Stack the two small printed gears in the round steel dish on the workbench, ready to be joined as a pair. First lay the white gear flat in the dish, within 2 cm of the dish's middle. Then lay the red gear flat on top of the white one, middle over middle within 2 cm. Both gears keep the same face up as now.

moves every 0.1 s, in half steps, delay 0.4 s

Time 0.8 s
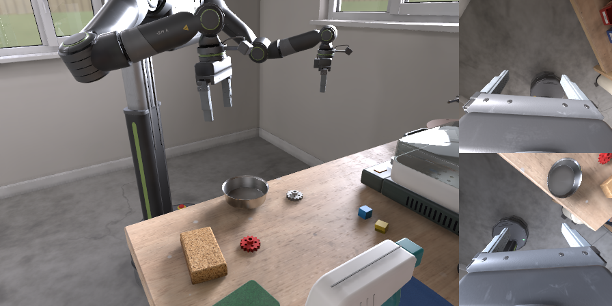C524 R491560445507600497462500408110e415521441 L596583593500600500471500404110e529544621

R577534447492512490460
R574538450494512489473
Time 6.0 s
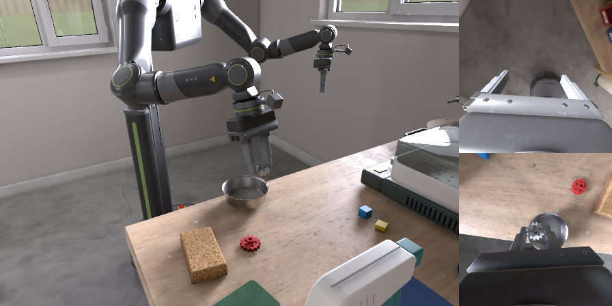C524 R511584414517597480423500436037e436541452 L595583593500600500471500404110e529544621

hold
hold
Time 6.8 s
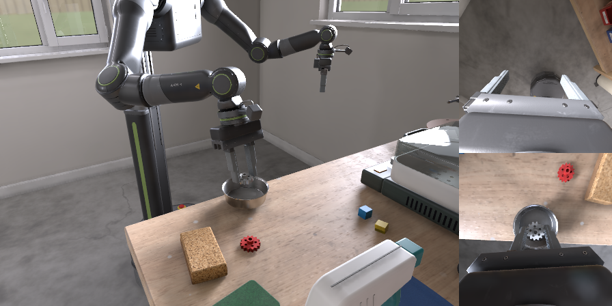C524 R504590413515597479418500442037e427541452 L595583593500600500471500404110e529544621

R497516503
R497512503500500500513
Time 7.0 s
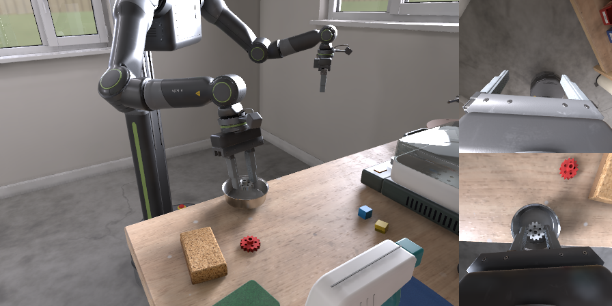C524 R504594413515597479418500442037e428543453 L595583593500600500471500404110e529544621

hold
R500500502
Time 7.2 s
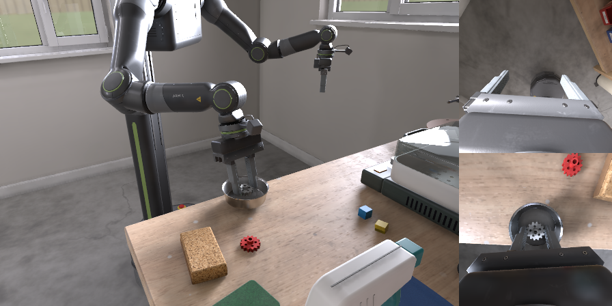C524 R504597414515597479418500442037e428545455 L595583593500600500471500404110e529544621

hold
hold
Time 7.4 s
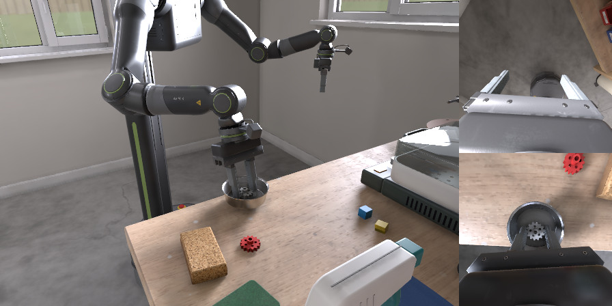C524 R504599414515597479418500442037e428546455 L595583593500600500471500404110e529544621

R498496502
hold
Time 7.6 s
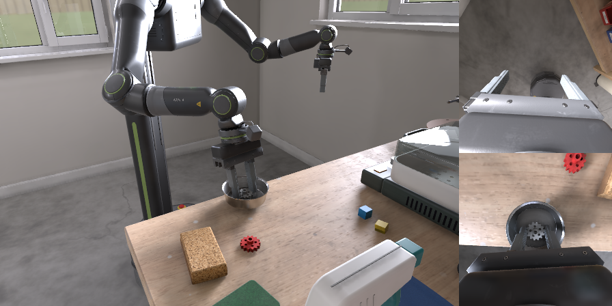C524 R504600414515597479418500442044e428546456 L595583593500600500471500404110e529544621

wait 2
R497482503
R498462502
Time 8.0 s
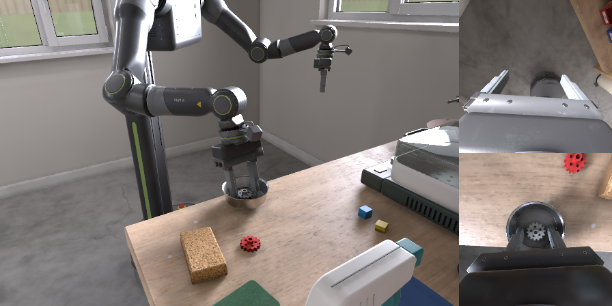C524 R504600414515597479418500442050e429546456 L595583593500600500471500404110e529544621

R500442492498502500500
R499430475496504499510
R499442447497506497500
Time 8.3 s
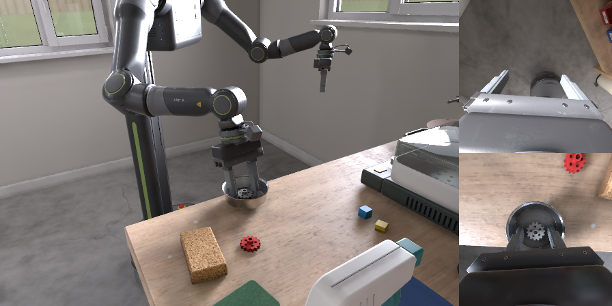C524 R504599414515597479418500442050e429546456 L595583593500600500471500404110e529544621

R500464422495508495500
R501484410493508496500
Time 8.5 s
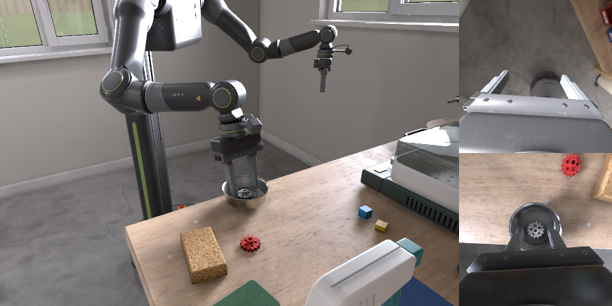C524 R504594413515597479418500443050e428545454 L595583593500600500471500404110e529544621

R500494404493508496500
R500502406493510496500
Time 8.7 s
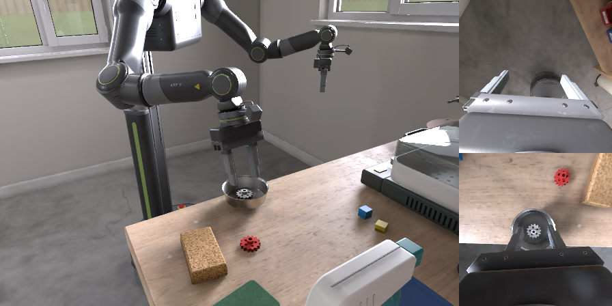C524 R504587409515596477417500444050e428541451 L595583593500600500471500404110e529544621

R500510412493510496500
R500530434495506497500
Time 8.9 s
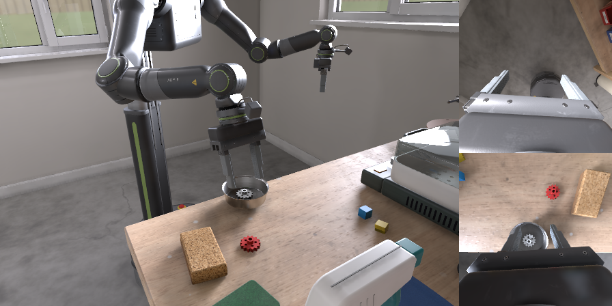C524 R504584399516595475415500447060e429536448 L595583593500600500471500404110e529544621

R499544459
R499542484496502499500
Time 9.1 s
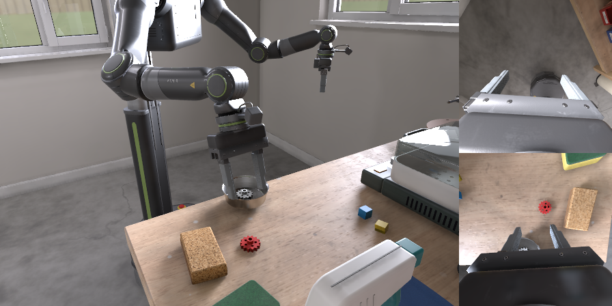C524 R504584388516595472414500450060e434534447 L595583593500600500471500404110e529544621

R498528498
R497514505
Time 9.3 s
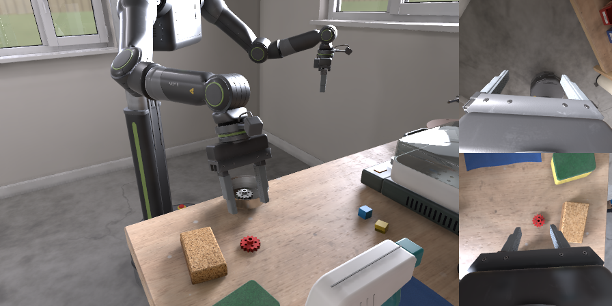C524 R505586378517594470412500453060e440531446 L595583593500600500471500404110e529544621

hold
hold
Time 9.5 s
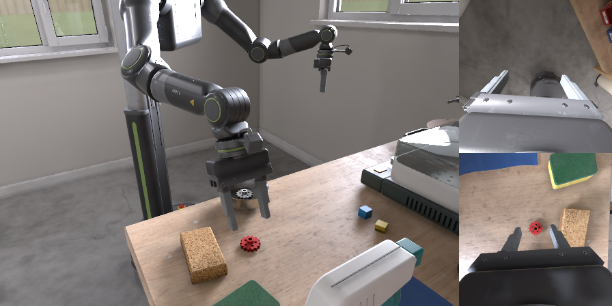C524 R505591374517594469411501453060e446530446 L595583593500600500471500404110e529544621

hold
hold
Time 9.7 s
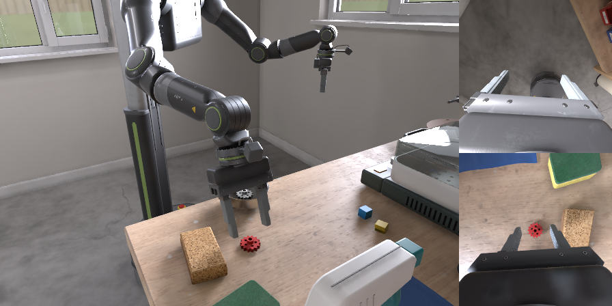C524 R505594374517593468411500454060e448531447 L595583593500600500471500404110e529544621

hold
R499508504
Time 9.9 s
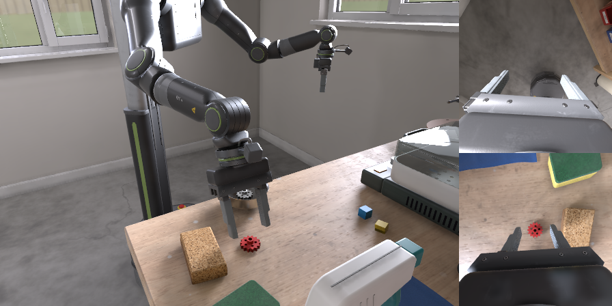C524 R505595374517593468411500454060e448532447 L595583593500600500471500404110e529544621

R501520504
R501526506
R501528506
R497522505
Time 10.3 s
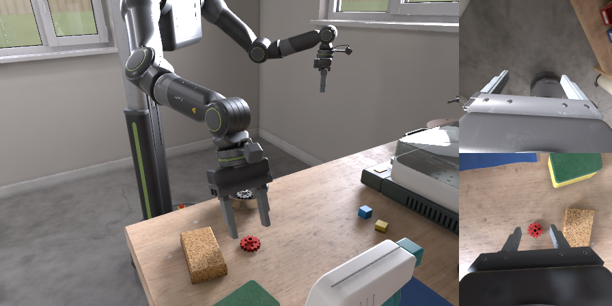C524 R505595374517593468411500454060e448532447 L595583593500600500471500404110e529544621

R497512505500500500467
R497506503
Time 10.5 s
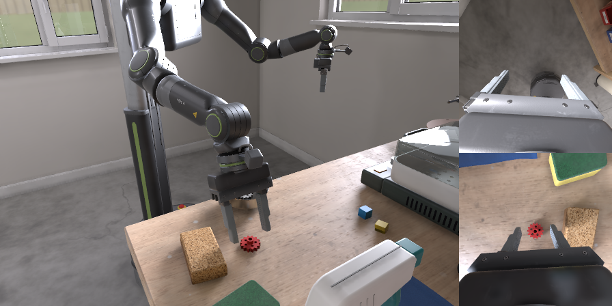C524 R505598374517593468411500454060e450532448 L595583593500600500471500404110e529544621

hold
hold
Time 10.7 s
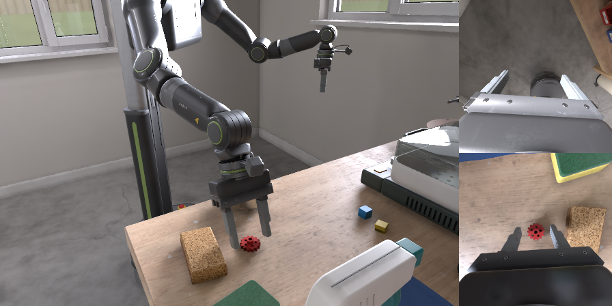C524 R505602374517593468411500454060e452532449 L595583593500600500471500404110e529544621

hold
R497496505
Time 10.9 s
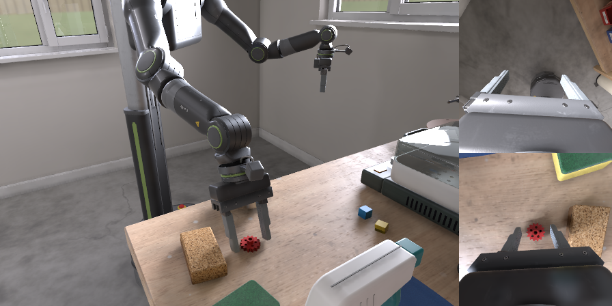C524 R505603374517593468411500454060e453532449 L595583593500600500471500404110e529544621

hold
hold
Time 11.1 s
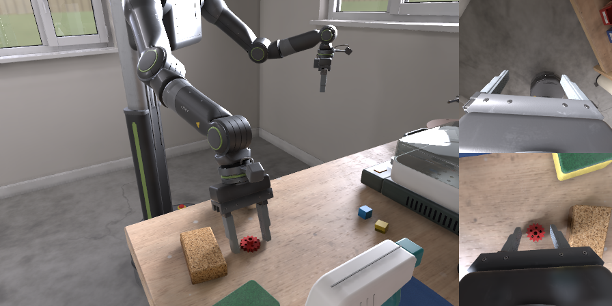C524 R505604374517593468411500454053e454532449 L595583593500600500471500404110e529544621

hold
hold
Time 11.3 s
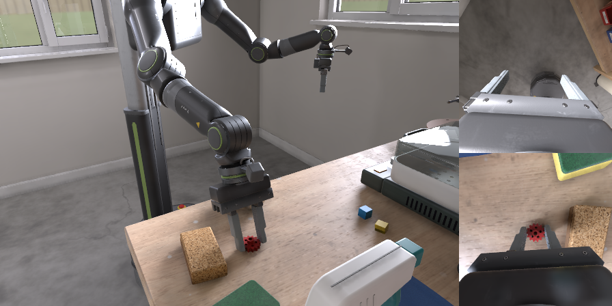C524 R505604374517593468411500454037e454532449 L595583593500600500471500404110e529544621

hold
R496496507
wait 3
R497482505
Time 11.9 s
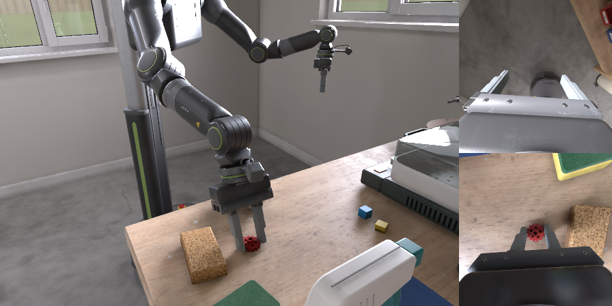C524 R505604374517593468411500454037e454532449 L595583593500600500471500404110e529544621

R497466505
R496448507500498500500
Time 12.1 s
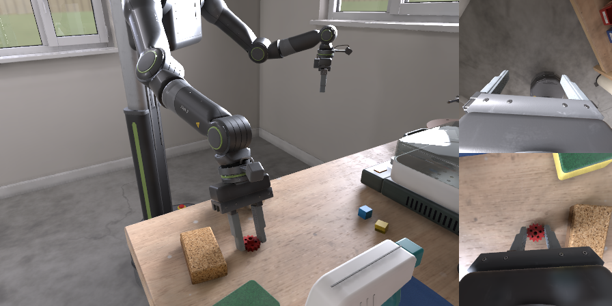C524 R505604375517593468411500454037e454532450 L595583593500600500471500404110e529544621

R497436514
R497428532500496500500
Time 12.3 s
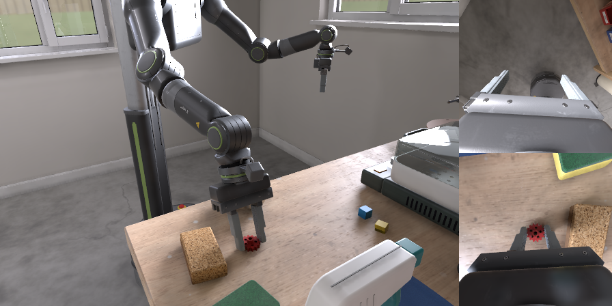C524 R505604375517593468411500454037e454532449 L595583593500600500471500404110e529544621

R497434554500492500500
R496456577500492498500
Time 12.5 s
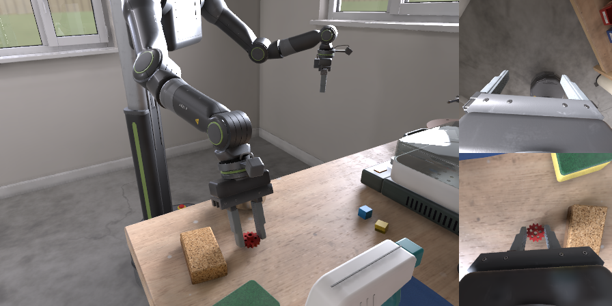C524 R505600375517593468411500454037e451533449 L595583593500600500471500404110e529544621

R497478591500492498500
R498494598500492500500
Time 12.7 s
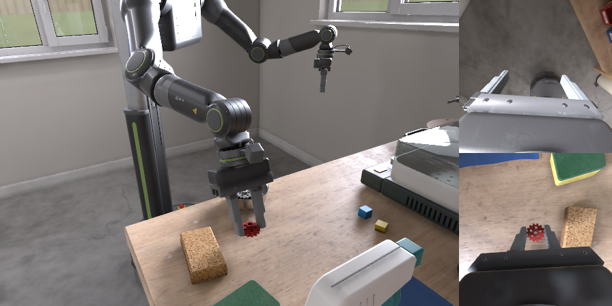C524 R505593376517593468412500453037e446532447 L595583593500600500471500404110e529544621

R496498595502492500500
R497500583502492500500
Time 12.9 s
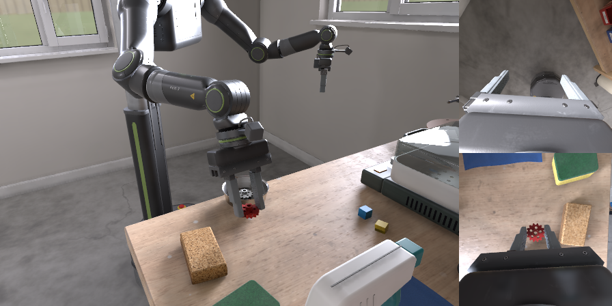C524 R505586381517593468413499451037e439533446 L595583593500600500471500404110e529544621

R499502569502494500500
R499504551500496500500
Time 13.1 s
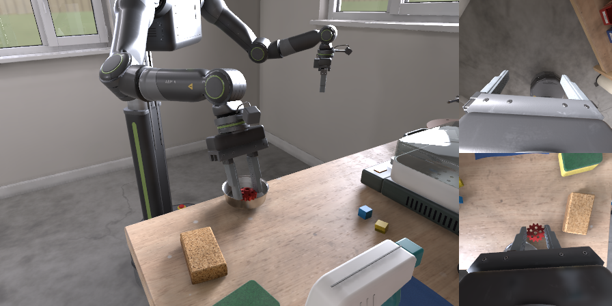C524 R505584391519593469415500448037e431535447 L595583593500600500471500404110e529544621

R499504533
R496504518
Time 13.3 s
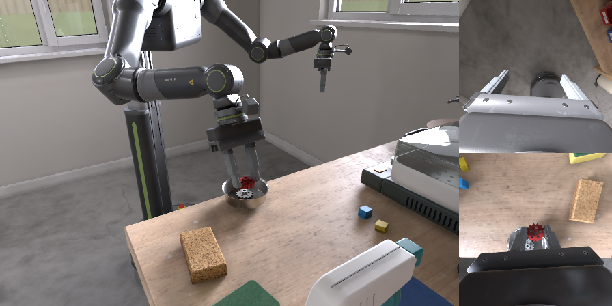C524 R504583402520593469416500446037e426537448 L595583593500600500471500404110e529544621

hold
hold
